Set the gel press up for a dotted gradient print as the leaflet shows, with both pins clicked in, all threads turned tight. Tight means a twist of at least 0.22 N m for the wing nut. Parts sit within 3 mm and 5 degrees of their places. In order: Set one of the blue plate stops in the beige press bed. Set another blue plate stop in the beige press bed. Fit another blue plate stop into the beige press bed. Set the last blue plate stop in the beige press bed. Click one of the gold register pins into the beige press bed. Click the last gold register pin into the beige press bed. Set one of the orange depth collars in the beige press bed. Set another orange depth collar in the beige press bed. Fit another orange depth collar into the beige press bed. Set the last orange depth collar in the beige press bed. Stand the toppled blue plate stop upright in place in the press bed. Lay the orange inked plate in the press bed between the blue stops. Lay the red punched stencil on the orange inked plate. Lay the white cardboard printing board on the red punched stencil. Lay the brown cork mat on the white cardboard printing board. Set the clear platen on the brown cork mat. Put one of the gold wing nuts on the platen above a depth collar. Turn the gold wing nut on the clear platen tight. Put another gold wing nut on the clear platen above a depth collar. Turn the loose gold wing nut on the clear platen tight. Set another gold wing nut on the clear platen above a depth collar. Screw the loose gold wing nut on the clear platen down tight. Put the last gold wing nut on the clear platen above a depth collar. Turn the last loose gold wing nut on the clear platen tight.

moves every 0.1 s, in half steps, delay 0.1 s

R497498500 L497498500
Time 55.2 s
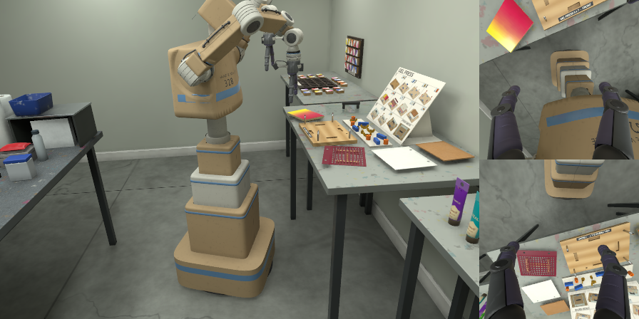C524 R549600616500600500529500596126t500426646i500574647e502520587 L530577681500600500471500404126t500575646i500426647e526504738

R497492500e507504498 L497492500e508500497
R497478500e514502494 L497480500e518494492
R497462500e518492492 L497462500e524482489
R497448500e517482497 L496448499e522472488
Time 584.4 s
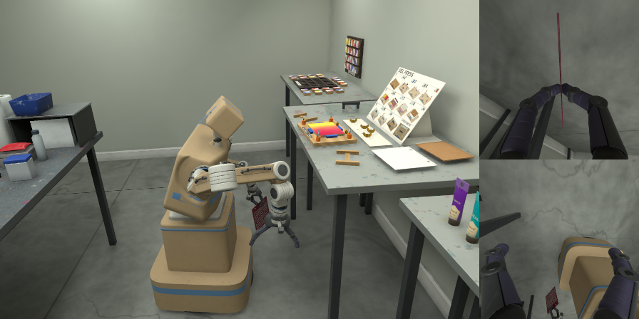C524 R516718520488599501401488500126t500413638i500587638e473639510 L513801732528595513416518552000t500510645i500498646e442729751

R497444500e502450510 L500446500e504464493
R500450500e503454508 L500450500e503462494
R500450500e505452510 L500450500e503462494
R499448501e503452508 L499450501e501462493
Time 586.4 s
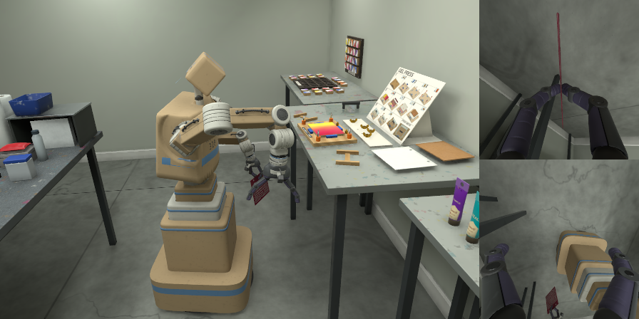C524 R516669520487599502401487500126t500413638i500587638e473590517 L513752732528595513416518552000t500510645i500498646e442687746

R499456501500500500500e506460508 L499458501e501460496
R497454500e506458508 L499454501e503460494
R497460500e505460507 L497458500e501460496
R500464500500500500500e506462505 L497464500500500500500e499456501
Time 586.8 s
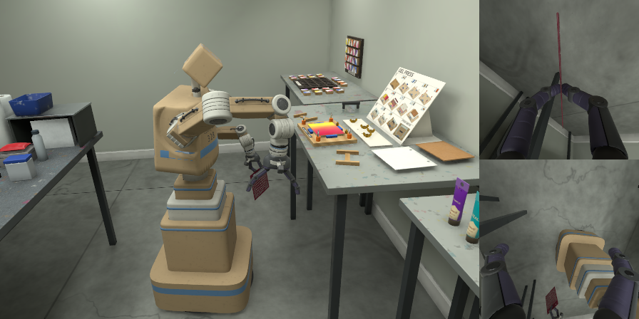C524 R516661520487599502401487500126t500413638i500587638e473582518 L513743732528595513416518552000t500510645i500498646e441679745

R499472501e507468504 L497472500e497458506
R497480500e506480503 L499480501e500472503
L497490500500500500500e501490499
hold
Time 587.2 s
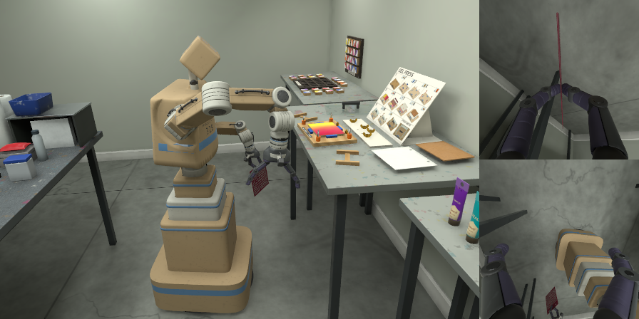C524 R516655520486599502401486500126t500413638i500587638e473575518 L513738732528595513416517552000t500510645i500498646e441671746

hold
hold
hold
R499492501 L500494500
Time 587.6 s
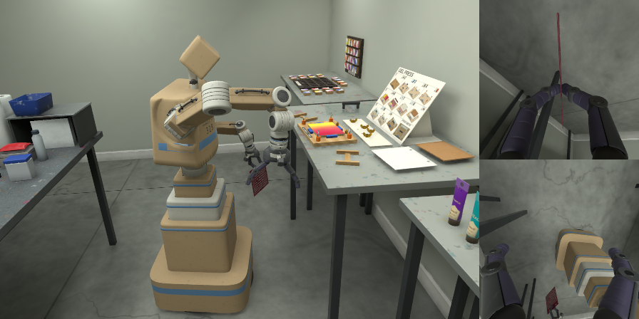C524 R516655520487599502401487500126t500413638i500587638e473575518 L513738732528595513416517552000t500510645i500498646e440671746

R499484501e506488505 L500486500e503492497
R499474501e503476506 L500474500e501480496
R497464500e503466506 L500464500e501468496
R497456500e503462506 L499456501e501462496
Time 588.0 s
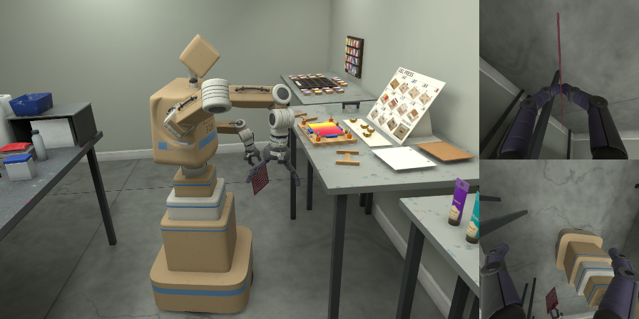C524 R516653520487599502401487500126t500413638i500587638e473572518 L513735732528595513416518552000t500510645i500498646e440669746

R497448500e503456508 L499450501e504462493
R499440501e503450511 L500440500e506466484
R497444500e502452510 L500442500e506466484
R497450500e503456508 L499450499e504460493
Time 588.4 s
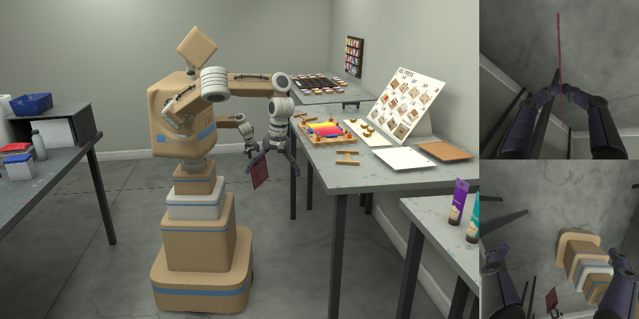C524 R516642520487599502401487500126t500413638i500587638e473563520 L513725732528595513416518552000t500510645i500498646e441661744

R497454500e503456506 L499454501e501456499
R499452501e505456507 L497454500e501456499
R499452501e505456507 L497452500e501458496
R499450501e503456506 L499452499e501458496
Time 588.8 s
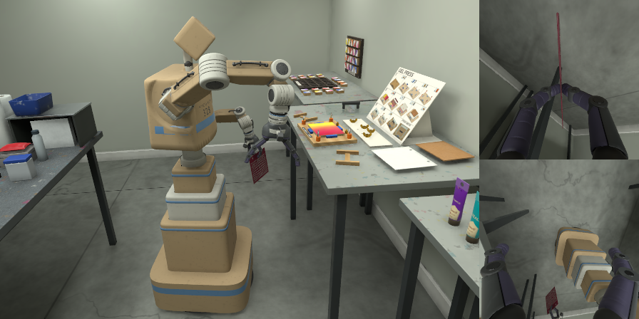C524 R516633520487599502401487500126t500413638i500587638e473554521 L513716732528595513416517552000t500510645i500498646e441653743

R497452500e503456506 L499452501e501458496
R497454500e503456506 L499454501e501456499
R497454500e503458506 L499454501e501458499
R497456500e504460504 L499456499e501458499
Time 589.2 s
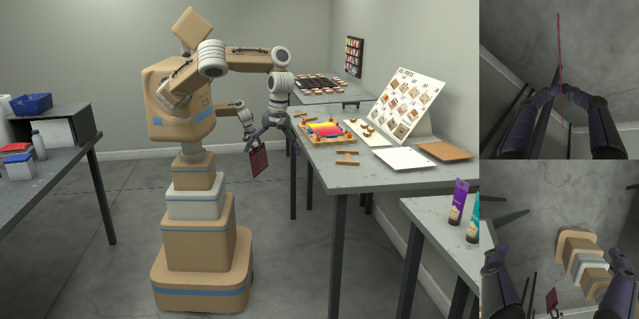C524 R516623520487599502401487500126t500413638i500587638e473544521 L513706732528595513416517552000t500510645i500498646e440644742

R499454501e503458506 L499454499e503458497
R499454501e503458506 L497452500e503458497
R497452500e503458506 L499452501e503458497
R497452500e503456506 L499454501e501456499
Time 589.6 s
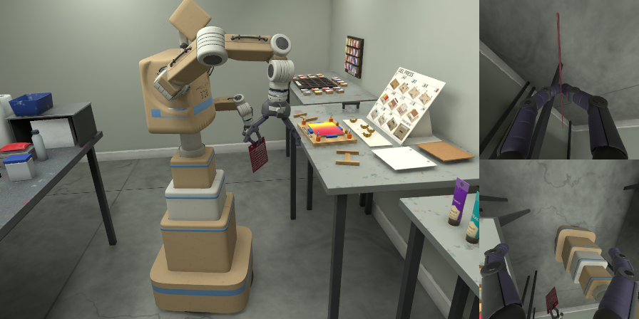C524 R516614520487599502401487500126t500413638i500587638e473536522 L513697732528595513416517552000t500510645i500498646e440635742

R497456500e504458504 L497456500e501456499
R497458500e504460504 L497456500e501458499
R499456501e504458504 L500454500e503458497
R499452501e505456507 L499454501e503458494
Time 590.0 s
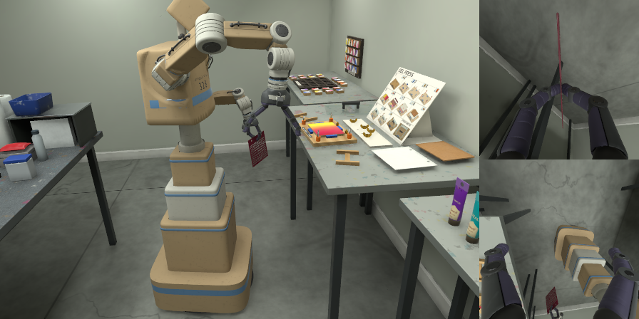C524 R516606520487599502401487500126t500413638i500587638e473527522 L513688732528595513416517552000t500510645i500498646e440626742

R497452500e503456506 L499452501e503458494
R496456502e504460504 L497456500e501458499
R496464502e504464501 L499462499e499456504
R497472500e506470500 L497472500e498456509
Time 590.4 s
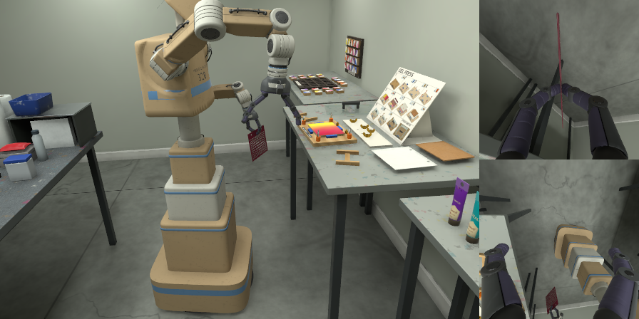C524 R516597520487599502401487500126t500413638i500587638e473518523 L513679732528595513416517552000t500510645i500498646e440617741

R497482500e506482503 L499482501e497472506
Le500490500
hold
hold
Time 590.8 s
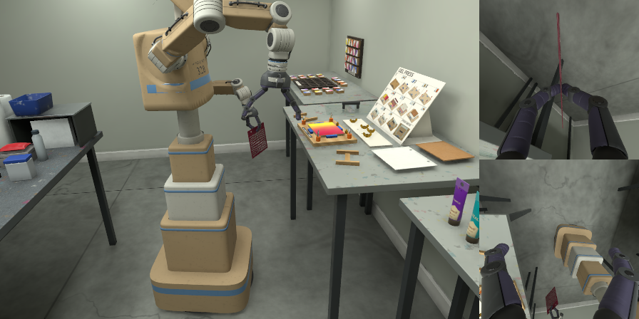C524 R516593520486599502401486500126t500413638i500587638e473513522 L513675732528595513416517552000t500510645i500498646e439611743

hold
L494486500495494487500
L492474500488490475500
L492466500485488467500
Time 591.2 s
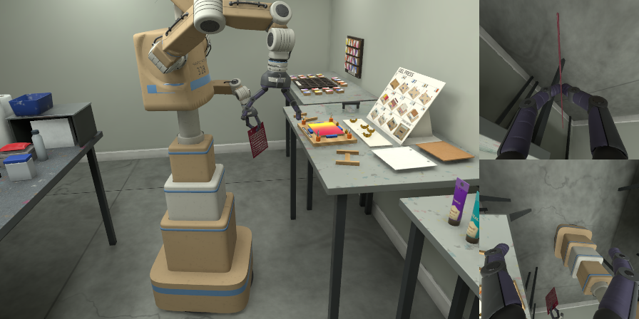C524 R517593520487599502401487500126t500413638i500587638e473513522 L513674732532594512416522549000t500510645i500498646e437610744

L492466500484486464500
L492466500484486464500
L492464500486486465500
L493464502486486465500
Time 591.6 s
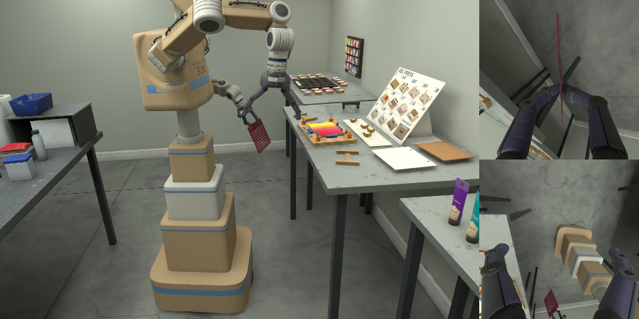C524 R516593520487599502401487500126t500413638i500587638e473513522 L512668731552585506420547537000t500510645i500498646e421602750

L493466502487484464500
L493466502487484464500
L496466502489484462500
L497464500489486462500
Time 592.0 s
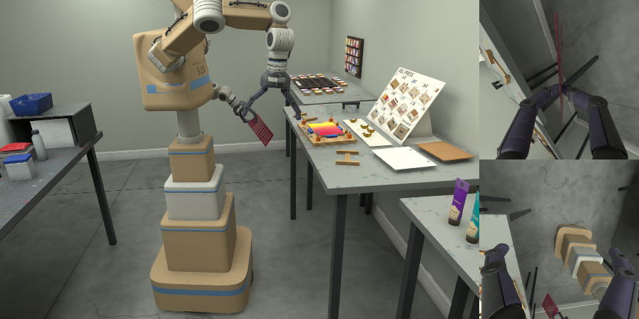C524 R516593520487599502401487500126t500413638i500587638e473513522 L511661732571570505431568524000t500510645i500498646e408599744

L497464500490486464500
L499464501493484463500
L500464500494484462500
L501464499494484462500
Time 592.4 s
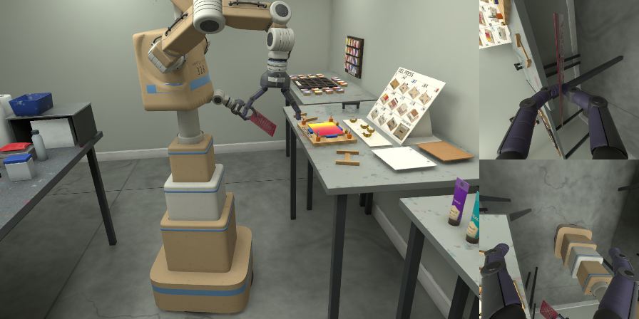C524 R516593520487599502401487500126t500413638i500587638e473513522 L512653732586550510449585512000t500510645i500498646e399598734

L504462498494484462500
L507462498494484462500
L510464498496486463500
L517464497496486463500
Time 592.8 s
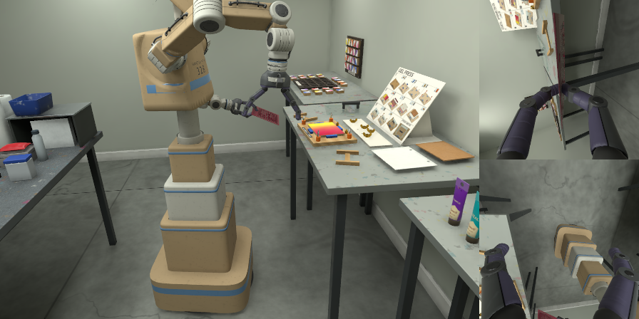C524 R516593520487599502401487500126t500413638i500587638e473513522 L513645732594527518472596504000t500510645i500498646e396600723

L527464495496486463500
L541472491497488470500
L553480489498492479500
L559488489498496487500
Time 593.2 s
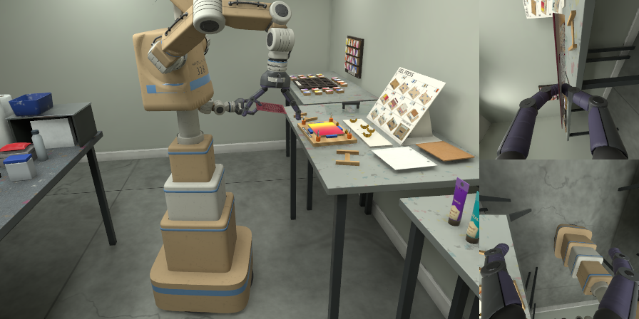C524 R516593520487599502401487500126t500413638i500587638e473513522 L520639730596506526494600501000t500510645i500498646e401606714

L559494489498498493500
L558498488498500496500
L558496488500500497500
L558496488500500497500
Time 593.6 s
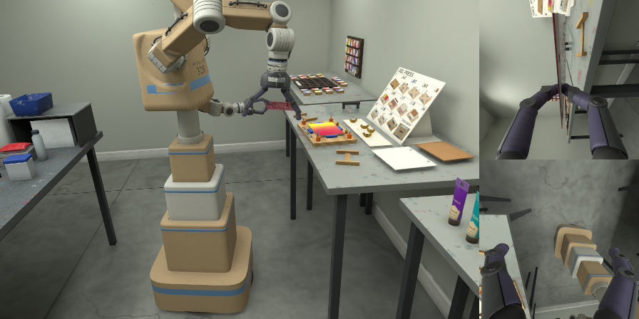C524 R516593520487599502401487500126t500413638i500587638e473513522 L533638728596501527499600500000t500510645i500498646e412612711

L558496488500500497500
L559498489501500496500
L559498489501500496500
L553496489
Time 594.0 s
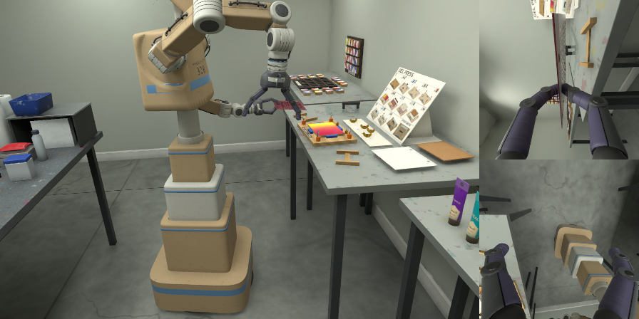C524 R516593520487599502401487500126t500413638i500587638e473513522 L545638725596498528502600501000t500510645i500498646e423617709

L545496490499502499500
L527496495
L508498500499500499500
hold
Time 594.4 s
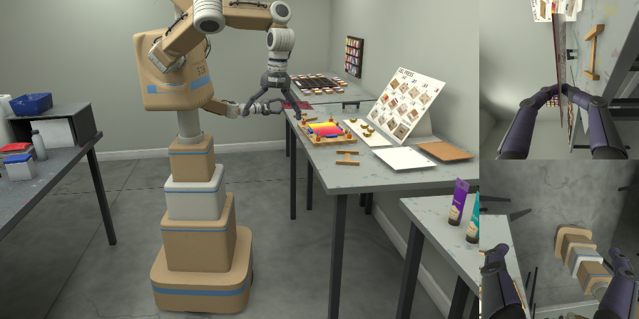C524 R517593520487599502401487500126t500413638i500587638e473513522 L553637723596497527503600500000t500510645i500498646e432619707

hold
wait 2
L497498503
L496498504
hold
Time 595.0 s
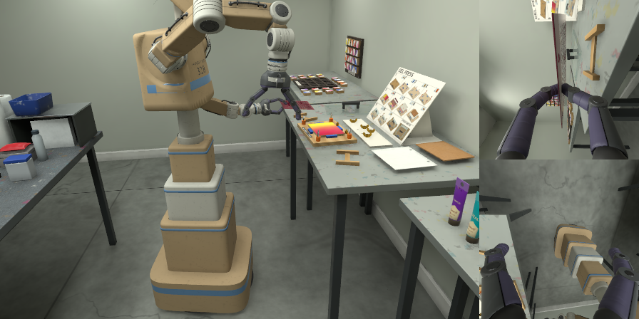C524 R516593520487599502401487500126t500413638i500587638e473513522 L553637723596497527503600500000t500510645i500498646e432619707

hold
hold
L503514506
L506528508501500499500
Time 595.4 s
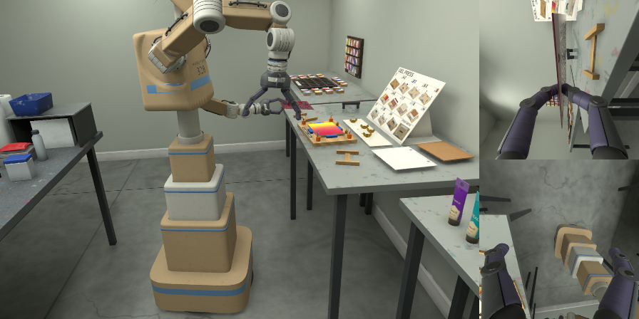C524 R516593520487599502401487500126t500413638i500587638e473513522 L553638723596497527503600500000t500510645i500498646e432619707

L509536511500500497500
L509536508
L506534508
L503530506
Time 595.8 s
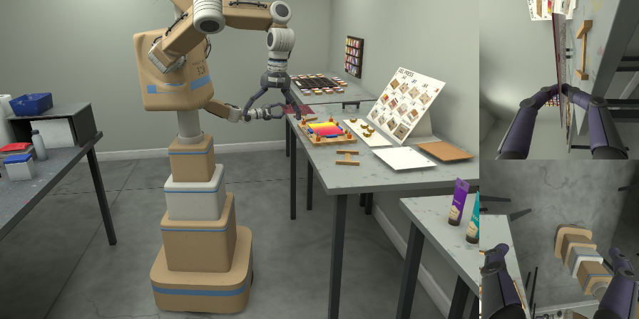C524 R516593520487599502401487500126t500413638i500587638e473513522 L555645725596495527505600500000t500510645i500498646e437620707

L502526504
L499524501500500503500
L499522501
L499518501500500503500
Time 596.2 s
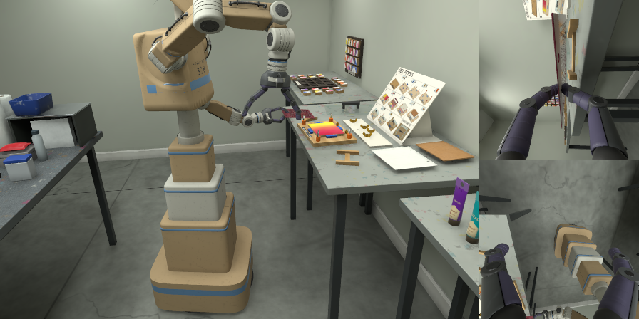C524 R516593520487599502401487500126t500413638i500587638e473513522 L555651725596496527504600500000t500510645i500498646e440620707

L499512501499500504500
L499510501
hold
hold
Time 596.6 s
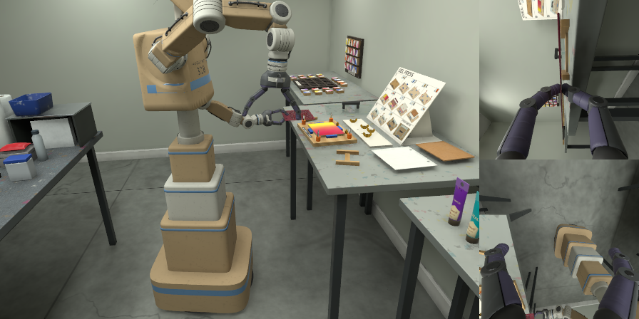C524 R516593520487599502401487500126t500413638i500587638e473513522 L556654725596498527502600500000t500510645i500498646e442620707

hold
Lt500492497i500513493
Lt500499500i500501500
Lt500502500i500498500
Lt500504500i500496500
Lt500508499i500488499
Lt500508500i500488500
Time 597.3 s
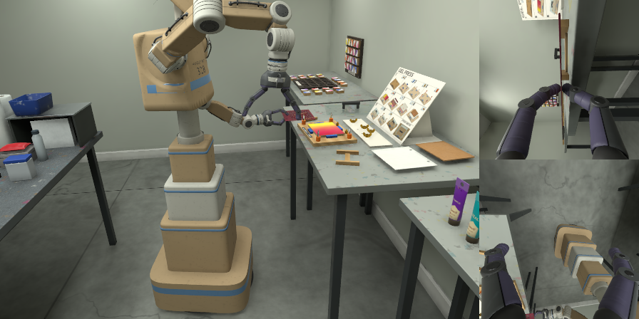C524 R516593520487599502401487500126t500413638i500587638e473513522 L556654725596498527502600500002t500513646i500495646e442620707

Lt500503500i500491500
Lt500498501
hold
hold
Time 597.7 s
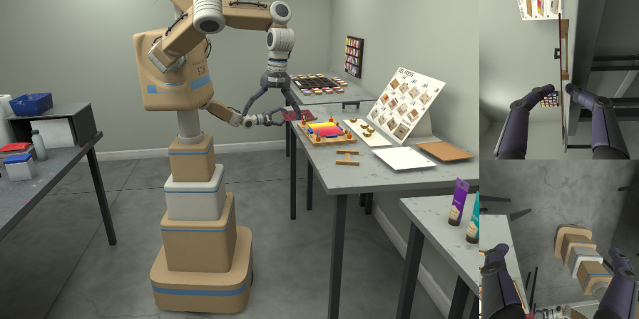C524 R516593520487599502401487500126t500413638i500587638e473513522 L556654725596498527502600500016t500517646i500485646e442620707

hold
hold
L483498501
L470498500
L465498500
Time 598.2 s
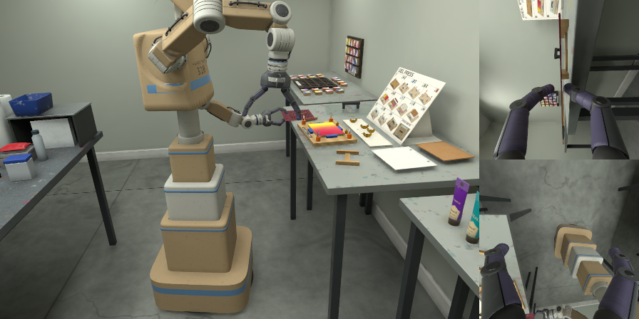C524 R517593520487599502401487500126t500413638i500587638e473513522 L554655725596499527501600500015t500516646i500485646e441620707

L466498501
L469494501501500501500
L475492501502500504500
L486486501500500508500
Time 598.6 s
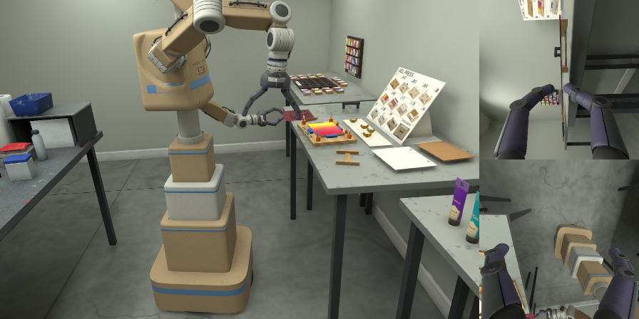C524 R516593520487599502401487500126t500413638i500587638e473513522 L547654725596499527500600500015t500516646i500485646e434619707

L497482503499500510500
L504484501499500510500
L507488501499500507500
L511494502
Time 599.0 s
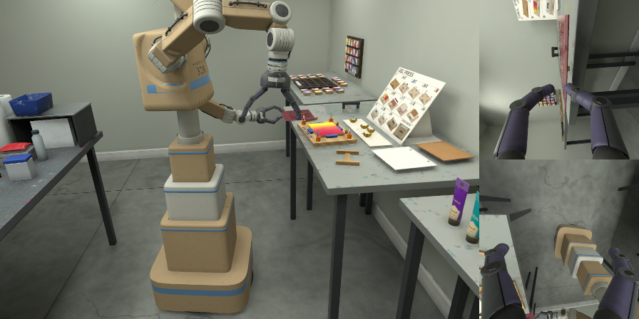C524 R516593520487599502401487500126t500413638i500587638e473513522 L547651725596506527494600500015t500516646i500485646e430619708

L516496504
L517498502
L520496502
L523498502
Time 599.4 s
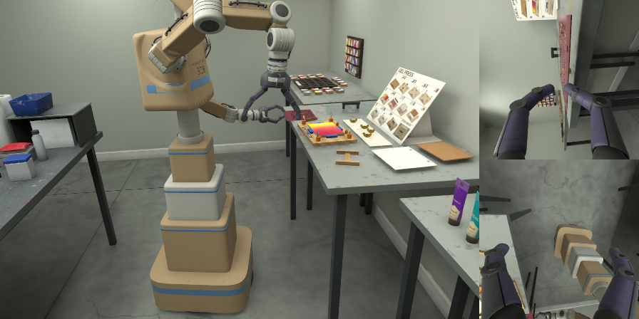C524 R516593520487599502401487500126t500413638i500587638e473513522 L551651725596507527493600500015t500516646i500485646e433619708

L523498502
L523498502
L521498503
L520498502
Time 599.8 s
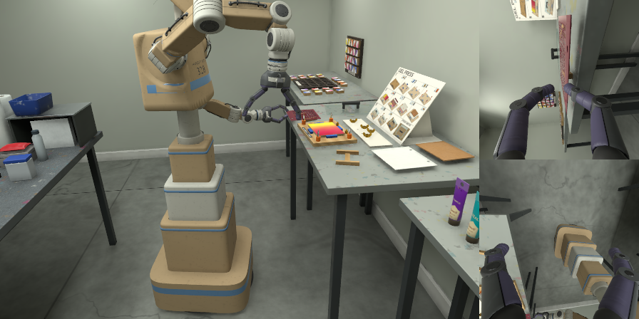C524 R516593520487599502401487500126t500413638i500587638e473513522 L556651725596507527493600500015t500516646i500485646e437620708

L517498502
L511498502
hold
hold
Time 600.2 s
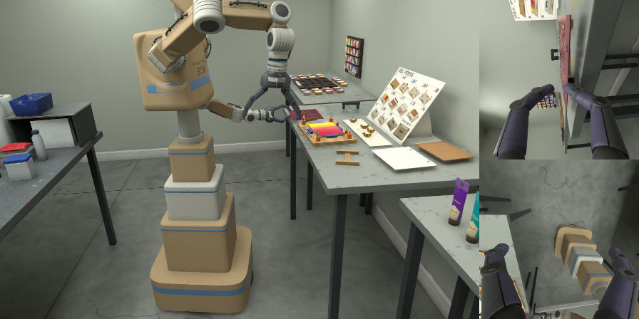C524 R516593520487599502401487500126t500413638i500587638e473513522 L559651726596507527493600500015t500516646i500485646e441620708

L497496500
hold
hold
L480496501
L466488501
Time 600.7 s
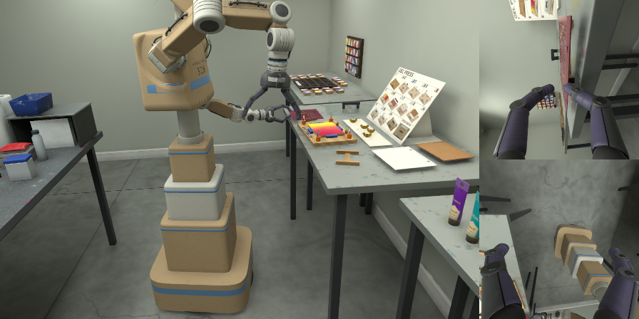C524 R516593520487599502401487500126t500413638i500587638e473513522 L559651725596507527493600500015t500516646i500485646e441620708

L470460503
L490432502
L504414501500502500500
L513408501501504501500
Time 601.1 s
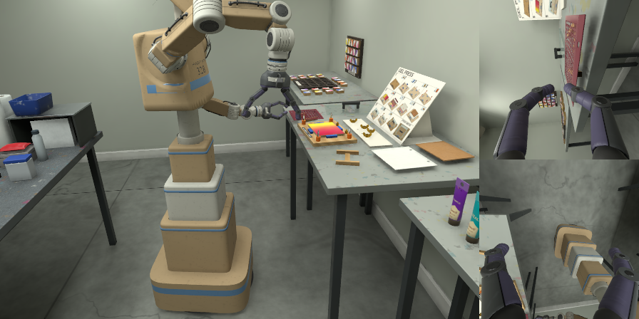C524 R516593520487599502401487500126t500413638i500587638e473513522 L554644725596507527493600499015t500516646i500485646e434619709

L523402502502506504500
L533400503500510506500
L538396506500512506500
L538398506500514506500
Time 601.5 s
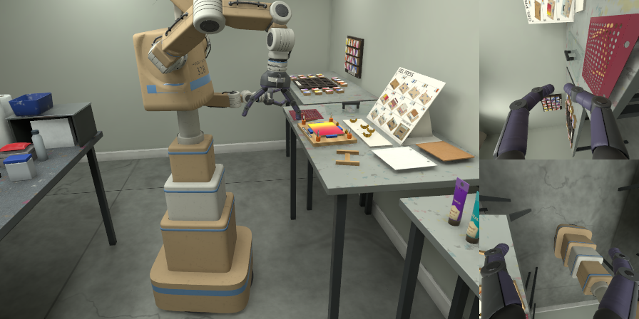C524 R516593520487599502401487500126t500413638i500587638e473513522 L559624725597510523490599500015t500516646i500485646e435619713

L537400504500514508500
L535404503500514508500
L530422503500510506500
L520446502500508503500
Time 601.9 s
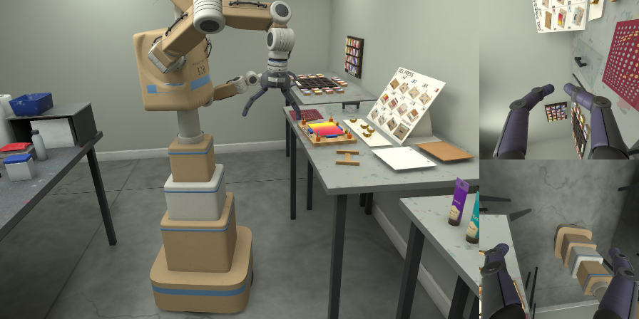C524 R516593520487599502401487500126t500413638i500587638e473513522 L567604726598515514484599502015t500516646i500485646e446619722

L509468502
hold
L499496501
hold
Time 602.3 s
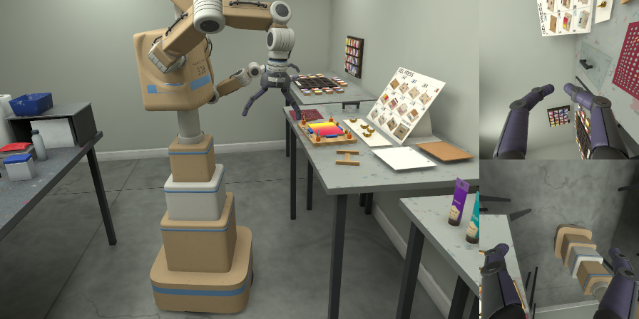C524 R516593520487599502401487500126t500413638i500587638e473513522 L570597726598517510483599503015t500516646i500485646e452617726

hold
L501494496500502500500
L507482487500506497500e515494514
L516466471498510493500e526490522
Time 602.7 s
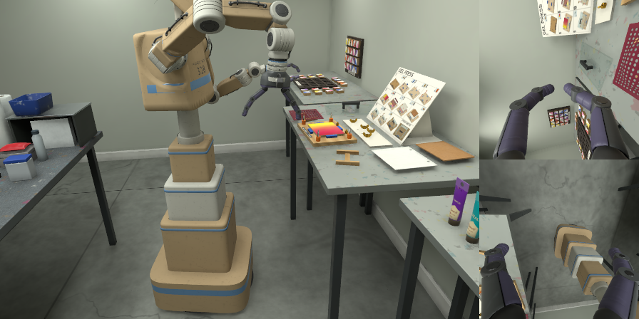C524 R516593520487599502401487500126t500413638i500587638e473513522 L571597725598516509483599503015t500516646i500485646e452617727

L522452455498514487500e536486528
L529440439498520485500e548480533
L531428425498528485500e558470543
L528424417499532486500e564460551
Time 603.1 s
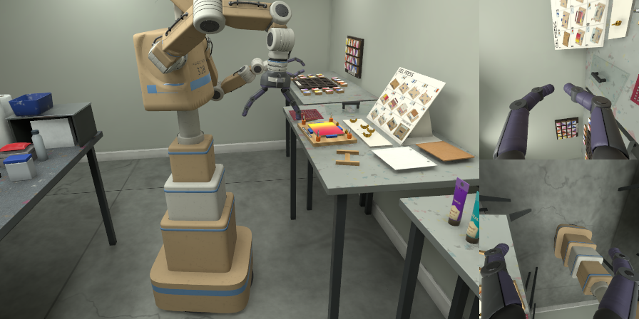C524 R516593520487599502401487500126t500413638i500587638e473513522 L576586715600508498492600503015t500516646i500485646e459614732

L523424410502534486500e572446561
L515434413504536490500e569434567
L511444420507536495500e569418572
L506462440510532501500e561402575
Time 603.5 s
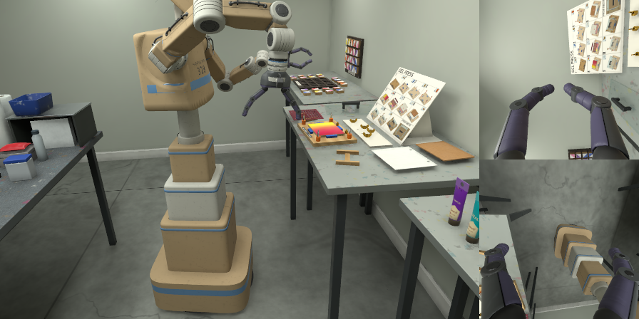C524 R517593520487599502401487500126t500413638i500587638e473513522 L581572696597500475501600506015t500516646i500485646e472604743

L506480470513526509500e550388579
L506500505513520518500e534378578
L506516538512510525500e517376573
L505528559511504532500e505384559
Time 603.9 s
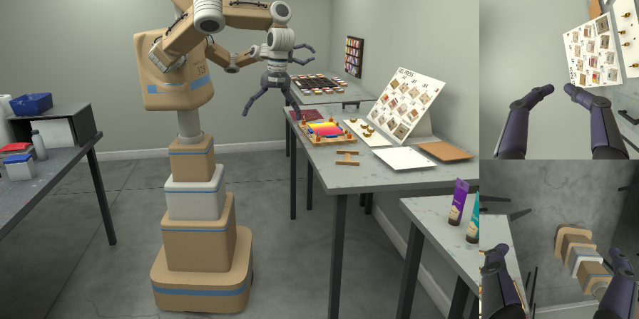C524 R517593520487599502401487500126t500413638i500587638e473513522 L583570691591510460495599514015t500516646i500485646e482583759

L499540554511506535500e503398541
L489552520510514536500e512424517
L476562473511526538500e530442495
L463566425516540539500e551454474
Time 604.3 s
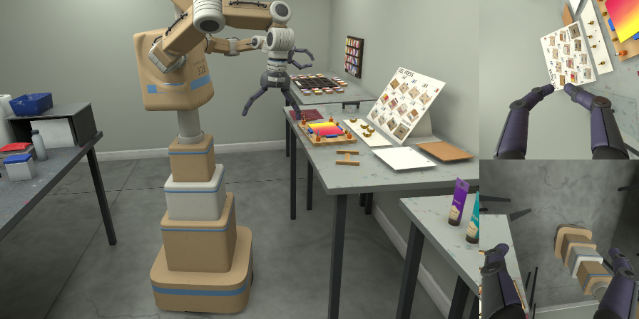C524 R516593521487599501401487500126t500413638i500587638e472513522 L582580698583535456473594523015t500516646i500485646e483562768

L448566400521550539500e566452458
L435562405528554537500e569444449
L428554431534552537500e563430447
L429542467538544538500e554424444
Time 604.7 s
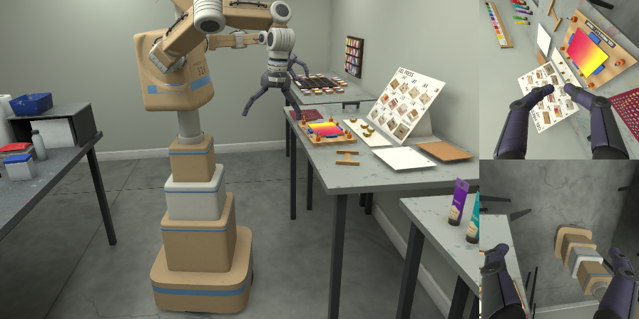C524 R517593520487599501401487500126t500413638i500587638e473513522 L571595679552562441462579549015t500516646i500485646e494552761

L436528501542534537500e546416442
L443512532544524535500e533410443
L454494556544514532500e522406444
L462480574544504529500e512410446
